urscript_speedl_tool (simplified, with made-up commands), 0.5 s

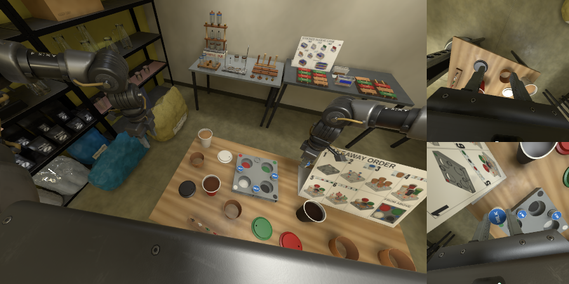R 424 583 326, 9 99 -8, -70 1 -71, 34. L -265 466 372, 0 100 0, 18 0 98, 55. Base. Camera 778, 0 80 61, 100 0 0

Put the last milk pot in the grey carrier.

right: speedl(in_tool([-0.191, 0.041, 0.059, 0.07, 0.01, -0.46]), a=5)
right: rq_move(190)
left: speedl(in_tool([0.000, 0.000, 0.000, 0.00, 0.00, 0.00]), a=5)
left: rq_move(128)
set_base([0.000, 0.000, 0.000])
